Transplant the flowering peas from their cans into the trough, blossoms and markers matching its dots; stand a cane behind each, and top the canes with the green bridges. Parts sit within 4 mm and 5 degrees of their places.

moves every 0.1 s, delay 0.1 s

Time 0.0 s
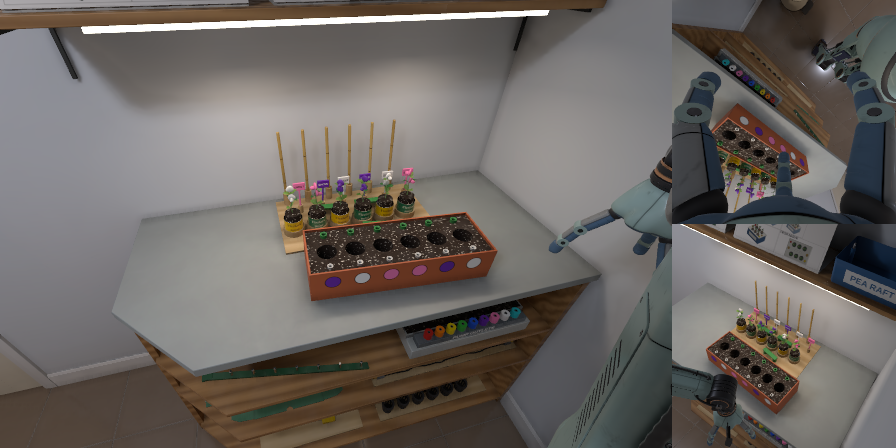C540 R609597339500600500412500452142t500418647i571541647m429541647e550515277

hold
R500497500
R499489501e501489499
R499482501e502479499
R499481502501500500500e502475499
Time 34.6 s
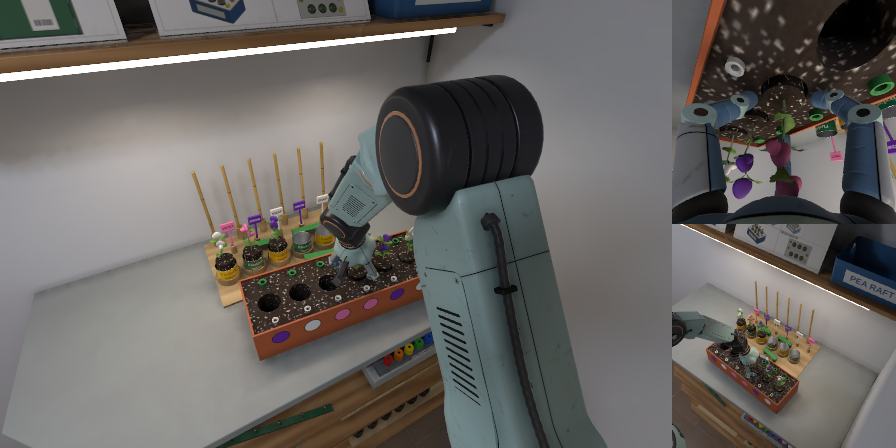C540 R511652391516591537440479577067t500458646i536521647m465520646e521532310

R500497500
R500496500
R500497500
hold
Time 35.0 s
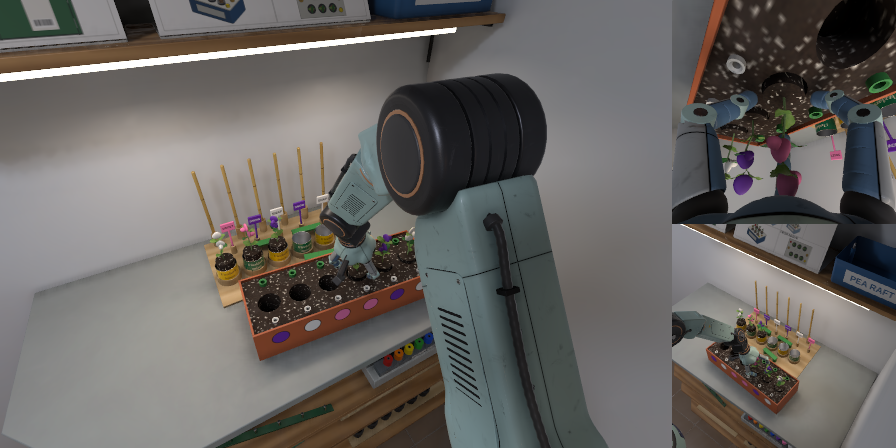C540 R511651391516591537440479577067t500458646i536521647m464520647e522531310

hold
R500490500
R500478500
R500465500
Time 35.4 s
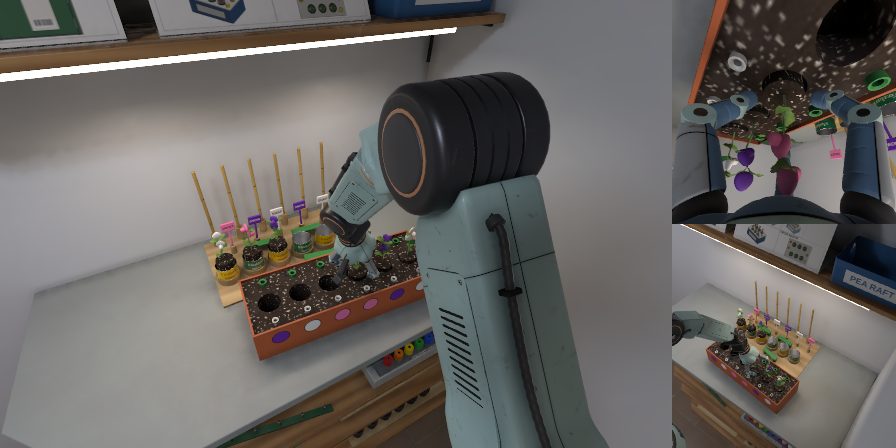C540 R511649391516591537440479577067t500458646i536521647m464520647e522530309

R500455500
R500455500
R498460501500499500500
R492471503500493500500
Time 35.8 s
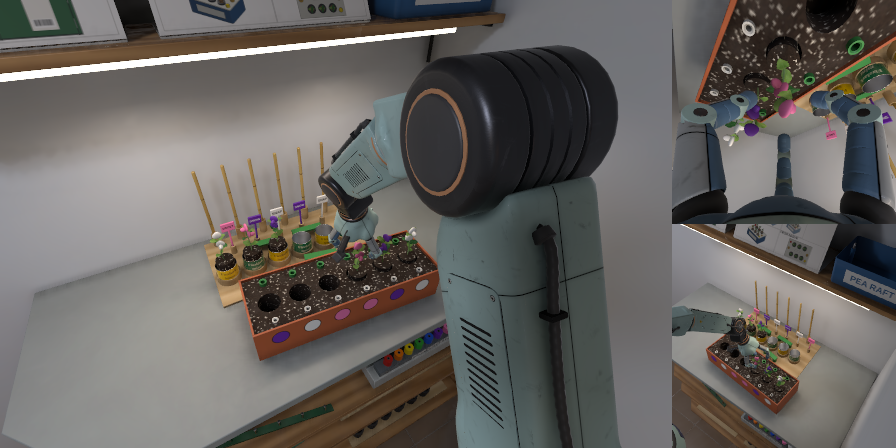C540 R511631391516591537440479577067t500458646i536521647m464520647e525524300

R482481506500486500500
R468491510500484500500
R456497514501484500500
R450502517501485500500
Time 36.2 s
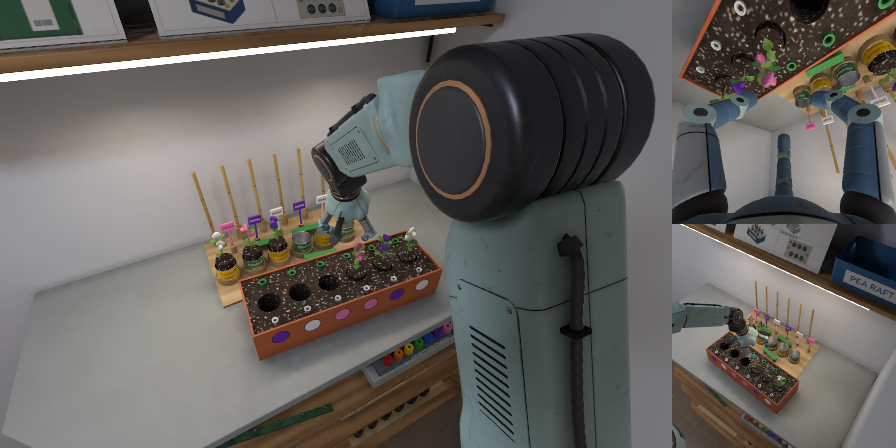C540 R503622394509591540428479566067t500458646i536521647m464520647e525523298

R448504517501485500500
R448506517501484500500
R449506517501483501500
R448506517501483501500
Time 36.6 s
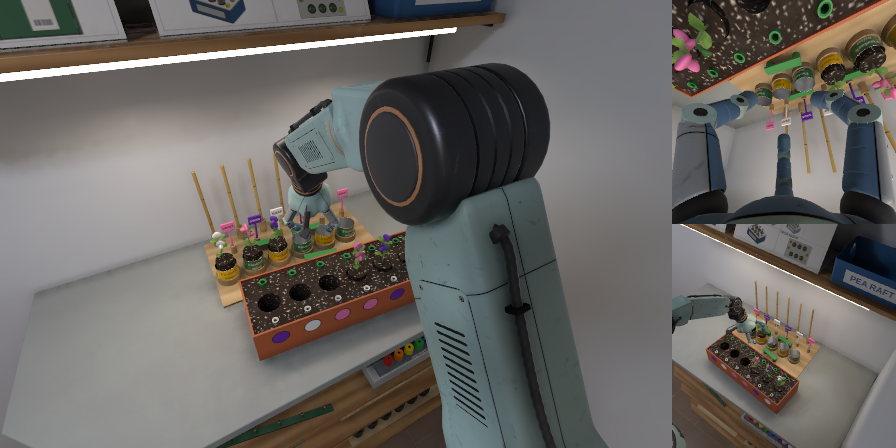C540 R480623401501591542414479547067t500458646i536521647m464520647e517529305

R448506517501483501500
R448506517501482500500
R449506517501482500500
R451506517501483501500
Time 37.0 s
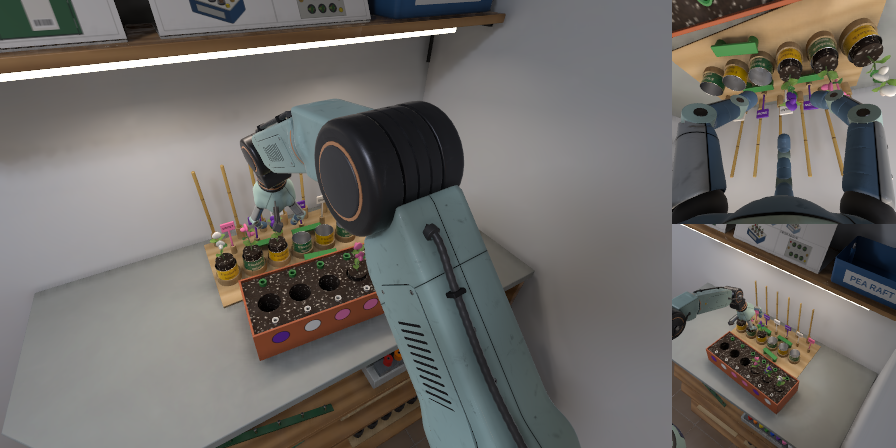C540 R457626408490591541405479523067t500458646i536521647m464520647e507539313

R455505515501485501500
R466503511501489501500
R478502507501493501500
R490501504501496501500
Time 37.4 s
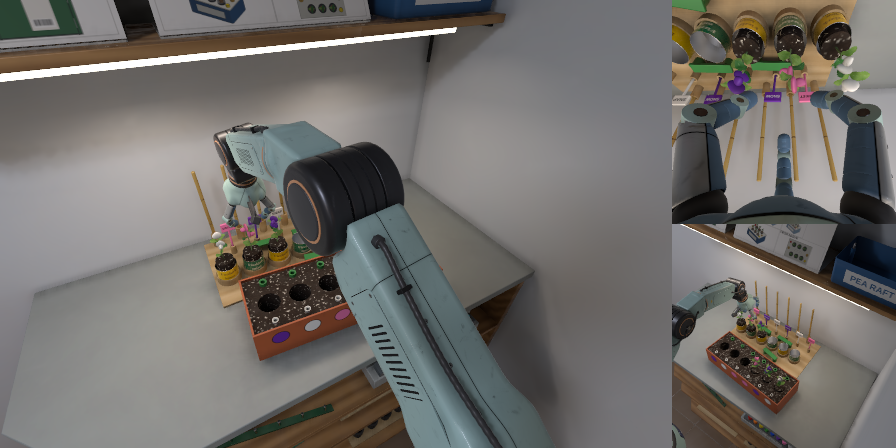C540 R438628414481590538402478502067t500458646i536521647m464520647e499552320

hold
hold
hold
hold
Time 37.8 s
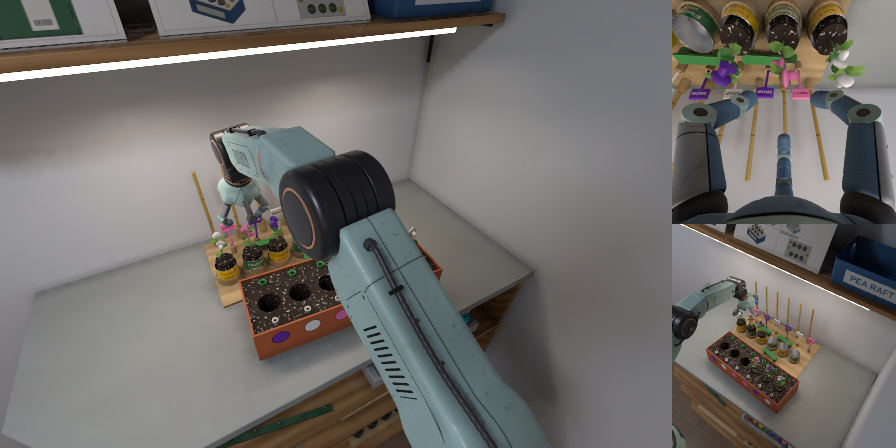C540 R435628415479590538403478498067t500458646i536521647m464520647e498554321

R500509500
R500519500
R500531500
R500538500
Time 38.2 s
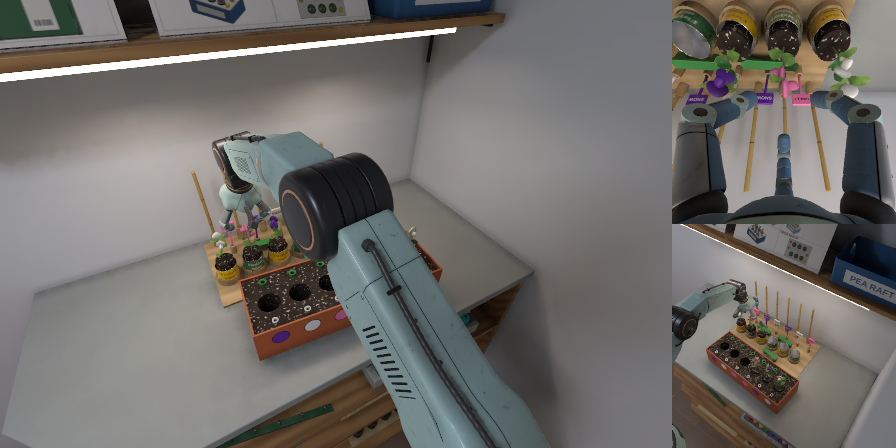C540 R435634415479590538403478498067t500458646i536521647m464520647e497555322

R501542500
R501539500
R500532500
R500524500
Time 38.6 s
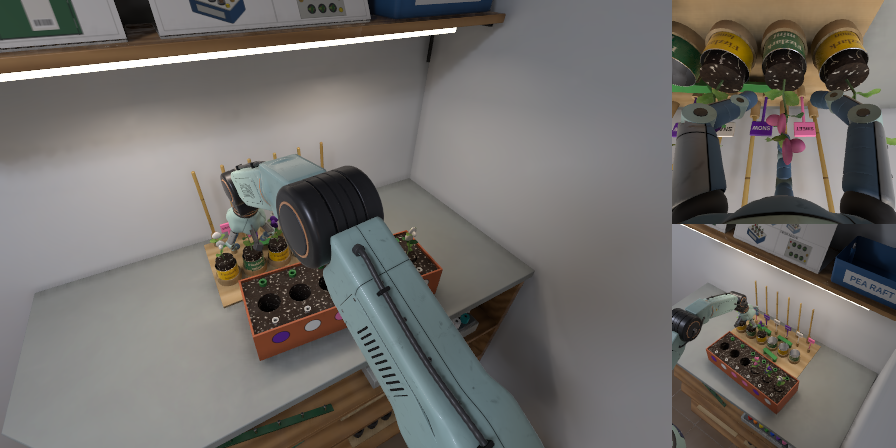C540 R435651415479590538403478498067t500458646i536521647m464520647e496561325

R500519500
R500514500
R500508499
hold
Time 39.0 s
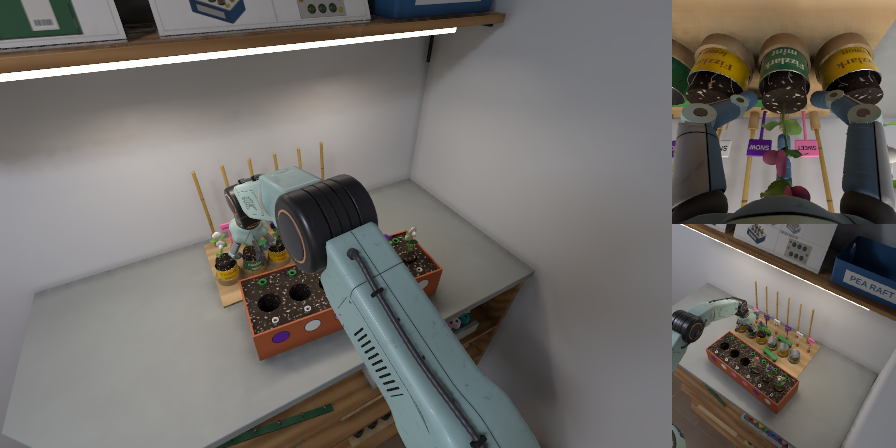C540 R435659415479590538403478498067t500458646i536521647m464520647e494565326

hold
hold
R500500501t500506500i495497500m505497500
Rt500512500i490494500m510494500
Rt500512500i490494500m510494500
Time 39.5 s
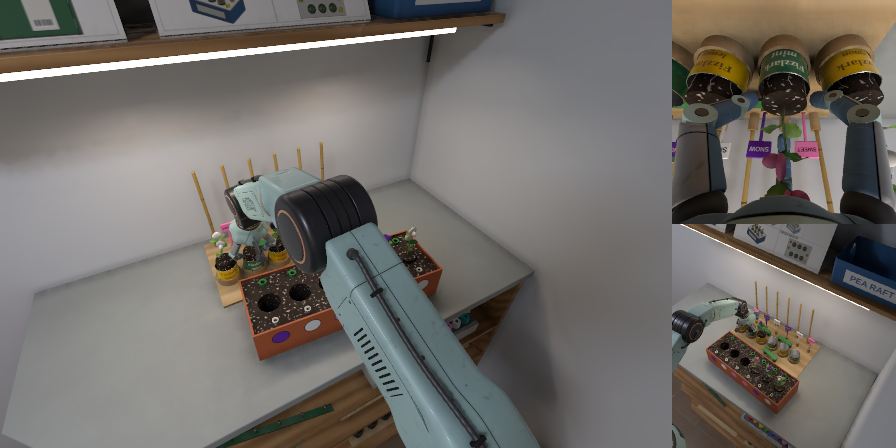C540 R435659415479590538403478498062t500461647i534520647m466519647e494565326

Rt500501500i498498500m502499500
Rt500502499i495496498m504498499
Rt500503498i494494497m504498498
Rt500508498i492494498m506496498
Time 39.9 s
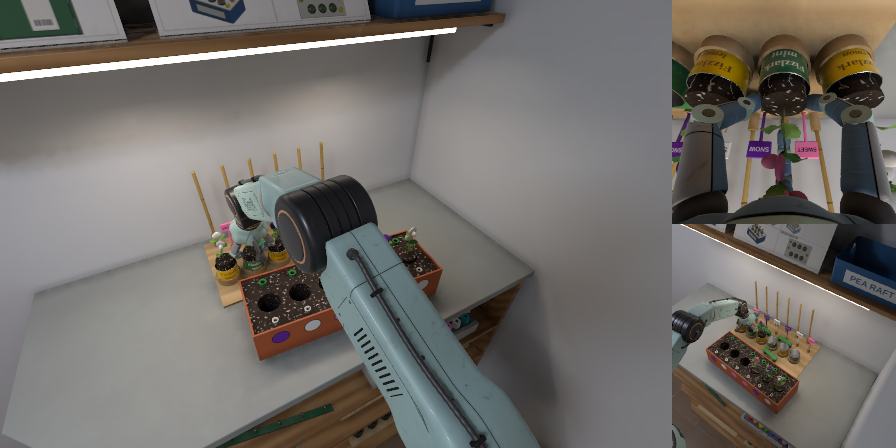C540 R435659415479590538403478498050t500465647i529518647m474515646e494565326

Ri494494498
hold
Rt500506499i495493498
hold
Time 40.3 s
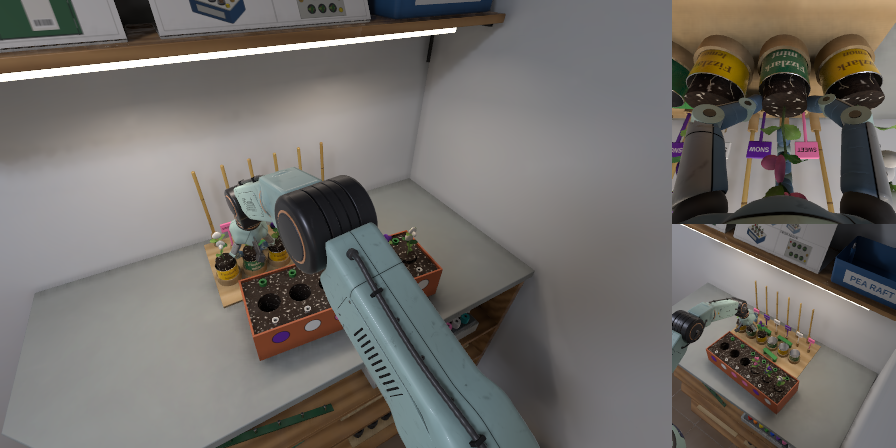C540 R435659415479590538403478498045t500467646i528519646m478512645e494565326

R500498500
R500490500
R500480500
R500468499
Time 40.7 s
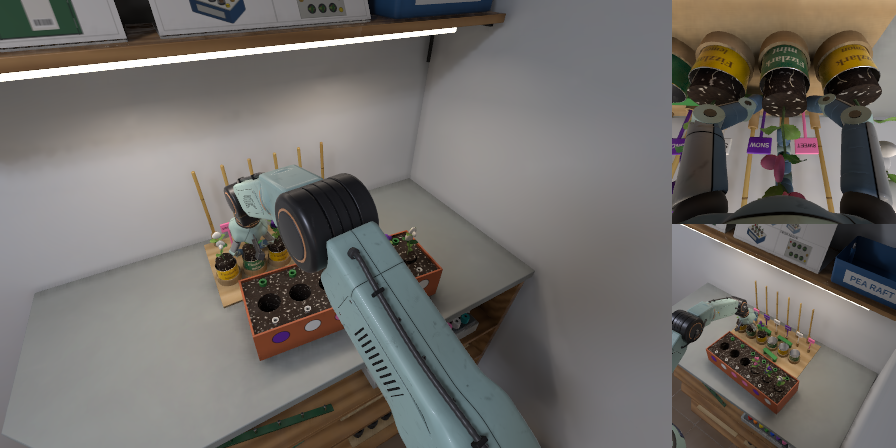C540 R435656415479590538403478498045t500467647i528518646m478512645e495565326

R500458499500501500500i495492498
R501451498500505500500
R503450497500509500500
R508457493500512500500
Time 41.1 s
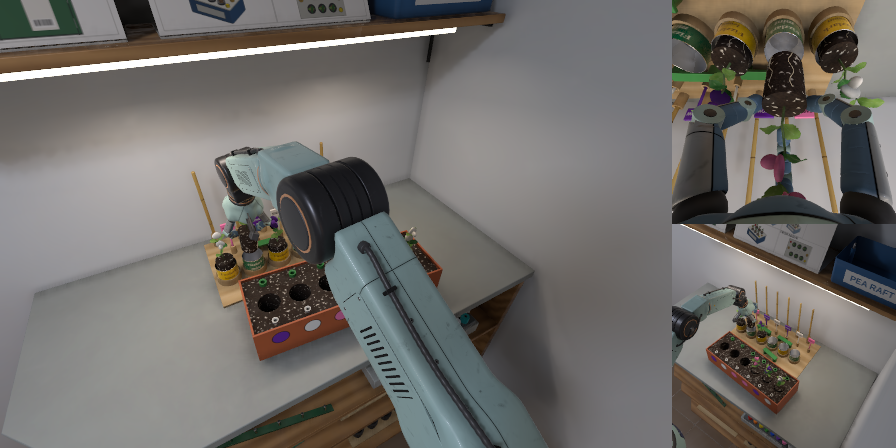C540 R435637414480590540403477503045t500466647i528518646m478512645e496557322

R514470488499513500500
R523483482499514500500
R533495479500515500500i496491498
R542500477500514499500
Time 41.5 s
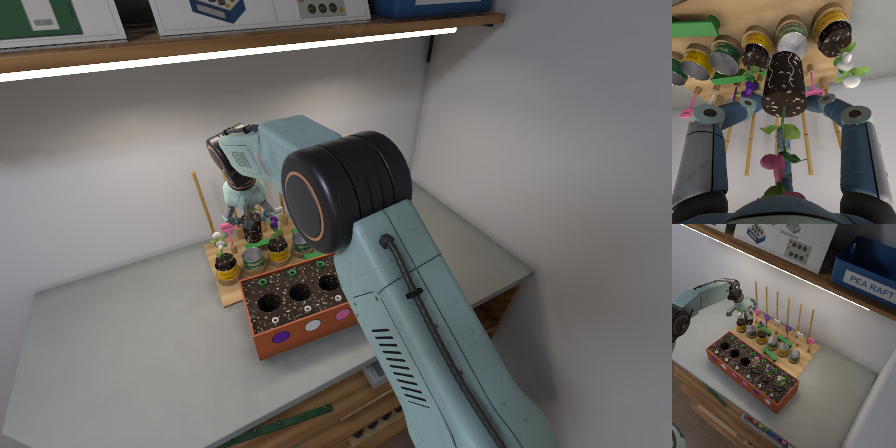C540 R444626408488590542405477523045t500466647i528518646m478512645e500546316

R548500476500512499500
R551500476499510500500
R551500477499510500500
R551502476499511499500
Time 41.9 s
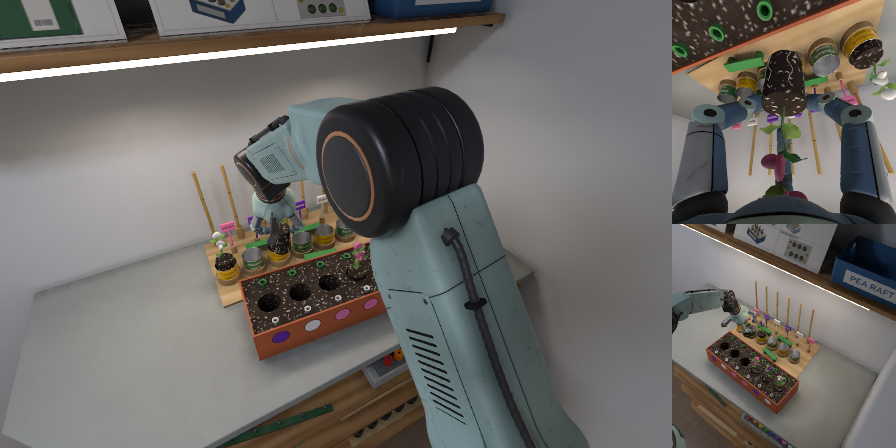C540 R465626398496590544411477539046t500466647i529517647m478512645e510533306

R549505475499512499500
R545509476500513499500
R541512477500513499500
R530512482499511499500
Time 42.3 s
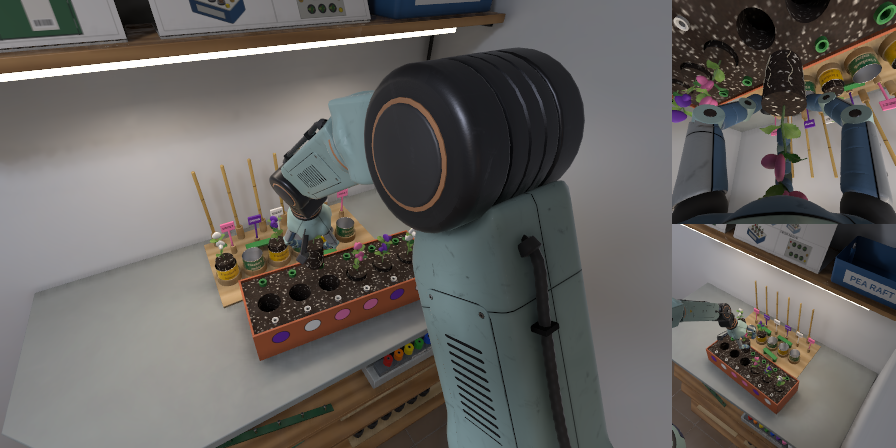C540 R486629388504590544419477554046t500466647i530517647m478512645e518525298

R518509488499508500500
R508506494
R502502498
hold
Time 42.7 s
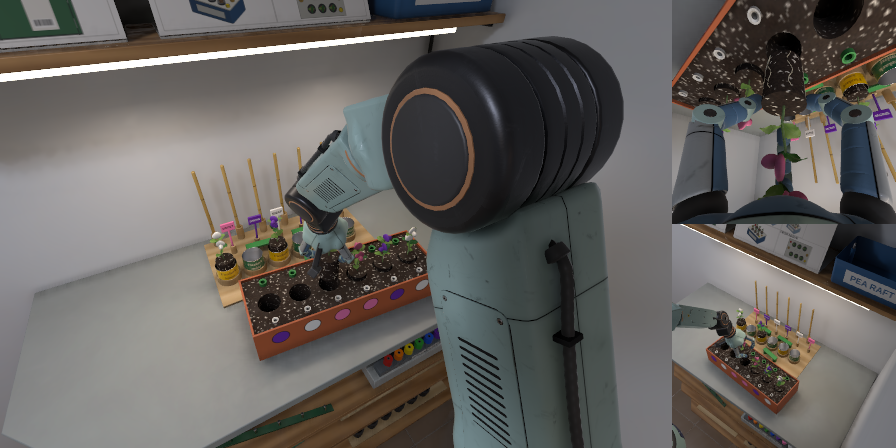C540 R493632383508590543425477562046t500466647i530517647m478512645e521523295

hold
hold
R500507500
R500514499500500499500
R500520500
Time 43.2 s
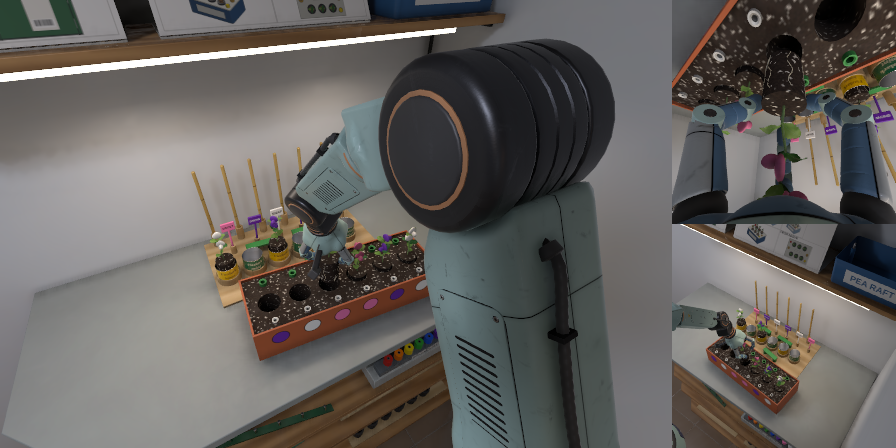C540 R493635383509590543425478562046t500466647i530517647m478512645e521523296

R500524500
R500526500
R500524500
R500519500
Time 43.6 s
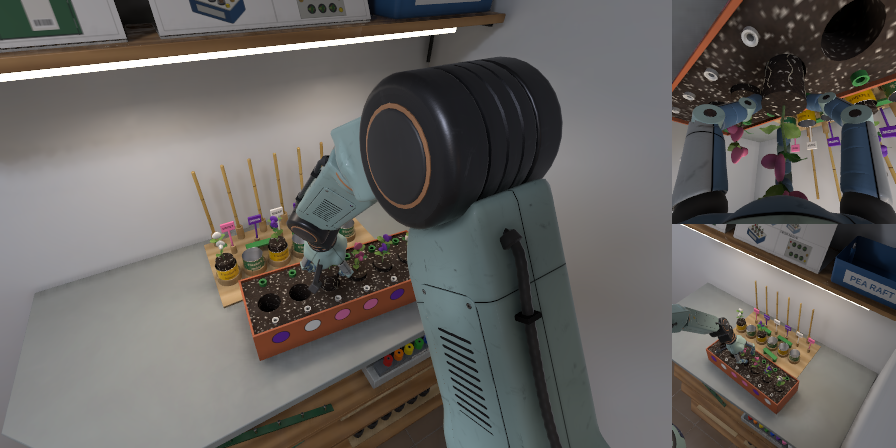C540 R493645383509590543425478562046t500466647i530517647m478512645e518527301

R500514499
R500512499
R500510500
R500505500
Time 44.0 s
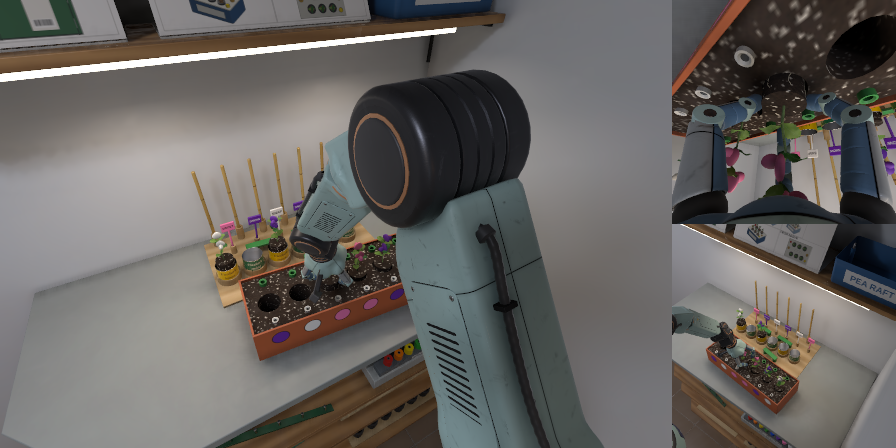C540 R493651383509590543425478562046t500466647i530517647m478512645e516530305

hold
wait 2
Rt500503499i497496499
R500499500t500501500i499500500
R500497500t500498500i502501500m498501500
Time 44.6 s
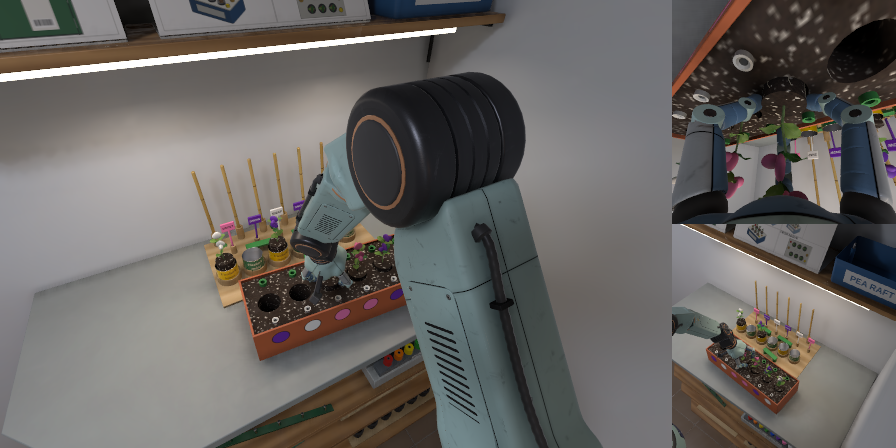C540 R493652383509590543425478562046t500466647i530517647m478512645e515530305

R500496500t500496500i504502500m496502500
R500497500t500491500i508504500m488507501
R500497500t500493500m488507502
Rt500496500i503502500
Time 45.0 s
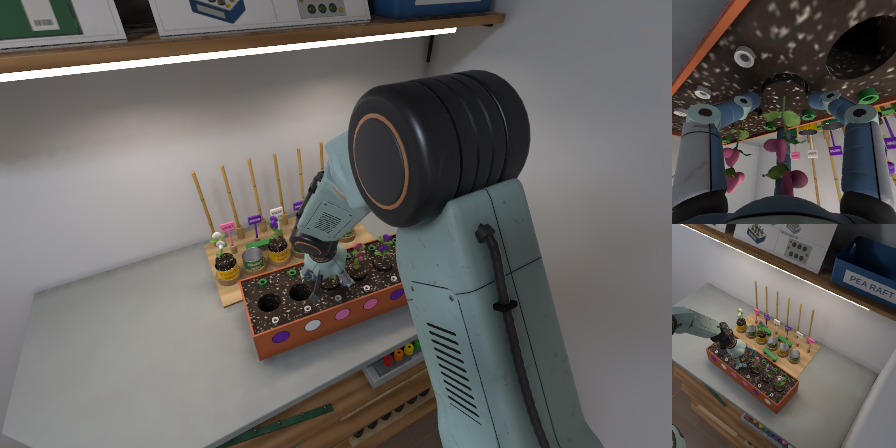C540 R493651383509590543425478562060t500459647i535520647m472516645e516530305

Rm495504501
Rt500501500i499499500
Rm498501500
hold
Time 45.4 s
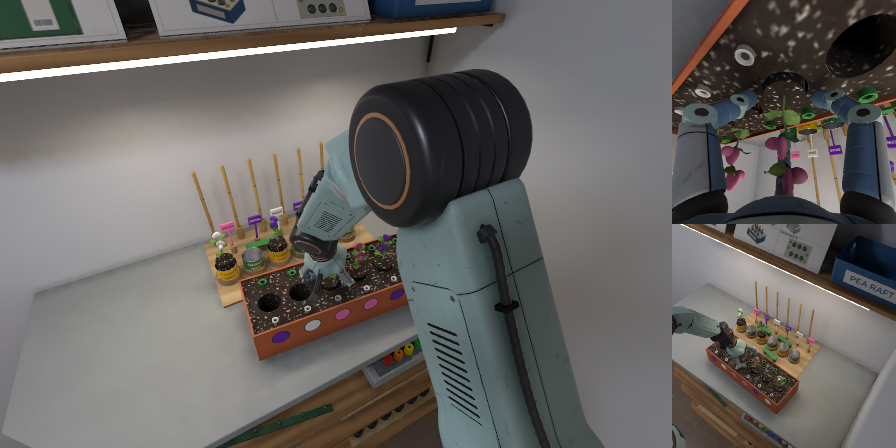C540 R493650383509590543425478562068t500458647i537521647m465521647e516529305

hold
hold
hold
R500490500
R500479500
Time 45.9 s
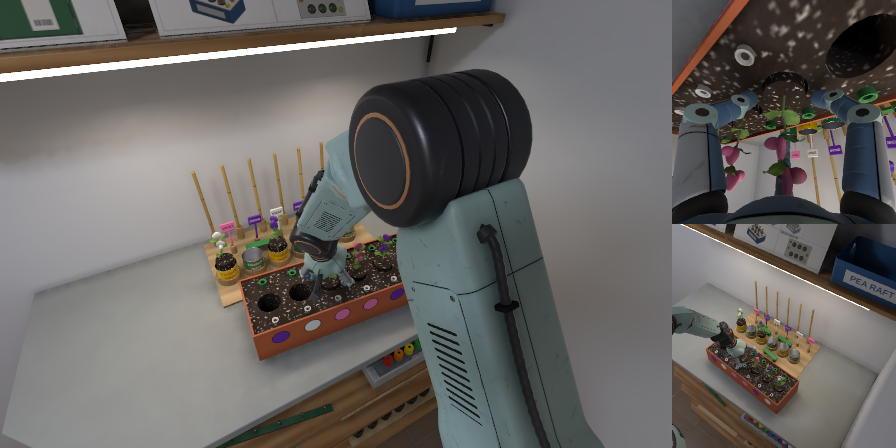C540 R493650383509590543425478562067t500458647i536521647m464520647e516529305

R500466500
R500457500
R500454500
R499460500
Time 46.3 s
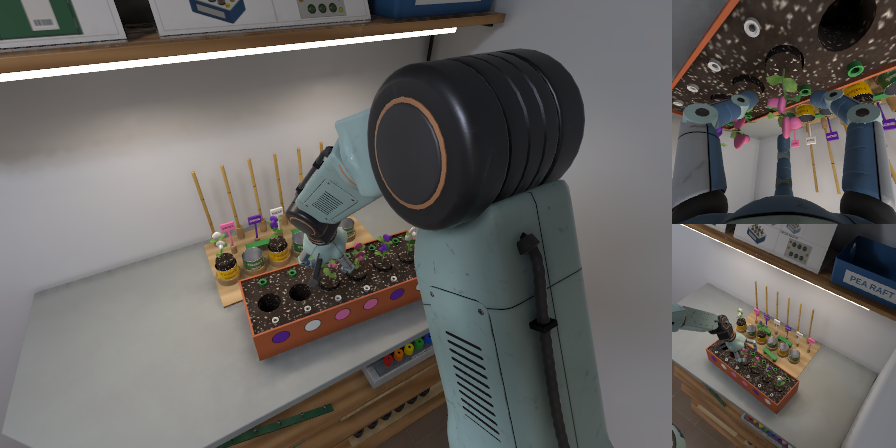C540 R493636383509590543425478562067t500458647i536521647m464520647e520524297

R492470503499495500500
R482481506499489500500
R468491511499487500500
R456497515500487500500
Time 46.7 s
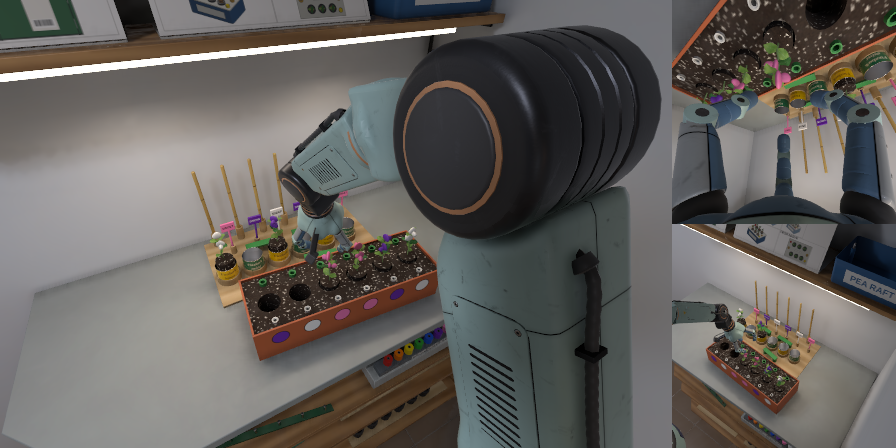C540 R489623384506590543420478556067t500458647i536521647m464520647e522521292

R450502516500488500500
R449504516499489500500
R448505516499488500500
R449506516500487500500
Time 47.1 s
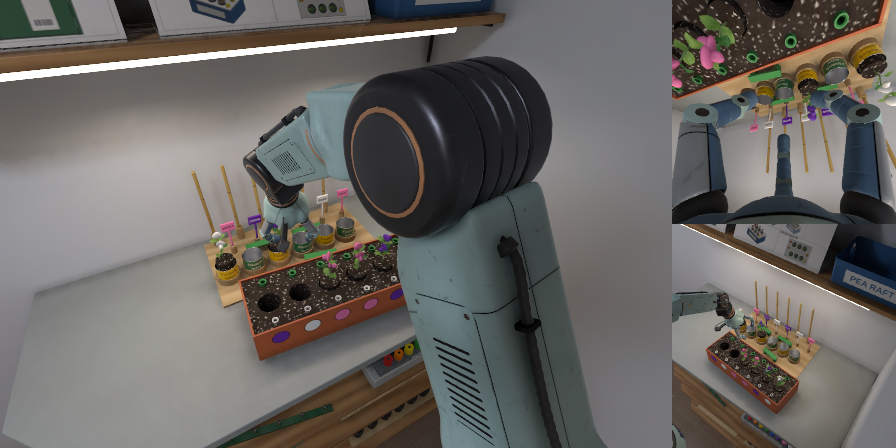C540 R468623391498591542411480541067t500458647i536521647m464520647e514527300

R449506516500487501500
R448506517500486501500
R449506517500486501500
R450506516500487501500
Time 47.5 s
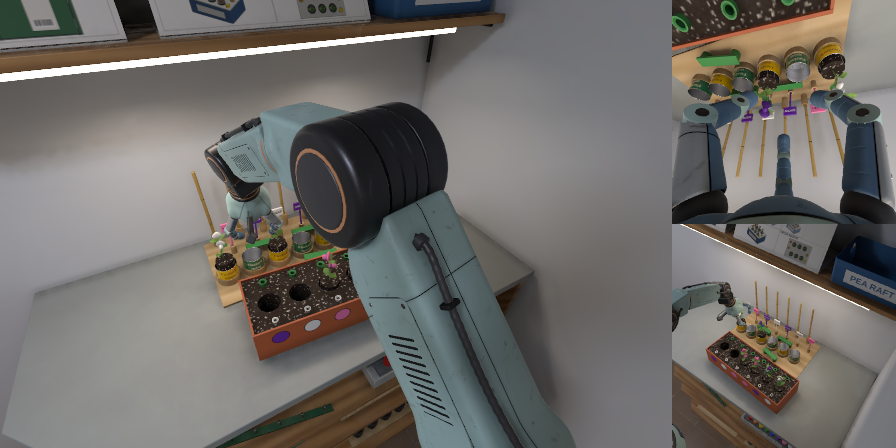C540 R445625398490591540405480523067t500458647i536521647m464520647e503538309

R452506516500488501500
R456505515500488501500
R467504511500491501500
R478502507500494501500
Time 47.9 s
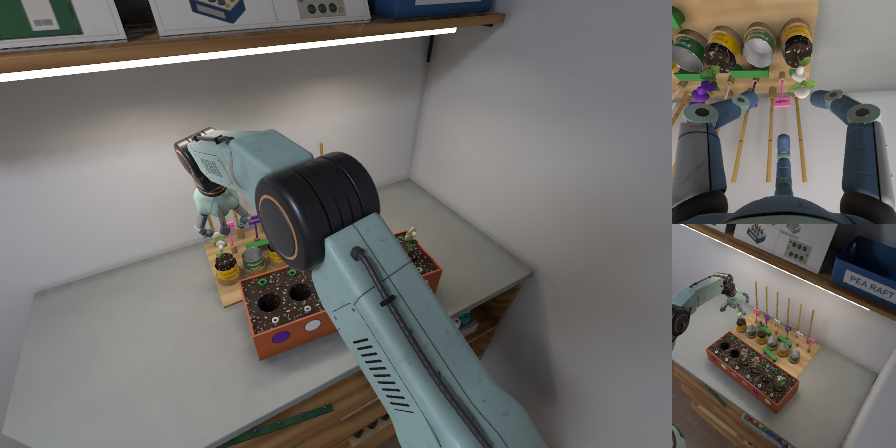C540 R424628404483592536402480504067t500458647i536521647m464520647e492555317

R490500503
R497500501
hold
hold
